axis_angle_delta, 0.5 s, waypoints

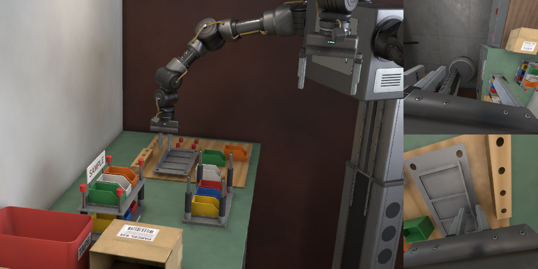R 498 -533 76, 0 0 -100, 86 -51 0, 24. L 400 369 546, 0 0 -100, 76 -65 0, 110. Base. Camera 1140 1410 840, -36 -87 -33, -93 37 4

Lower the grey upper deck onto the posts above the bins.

right position: 0.0 0.1 -2.8; rotation: -0.85 -0.42 0.32 0.1
left position: 0.0 0.0 0.0
base: 0.0 0.0 0.0
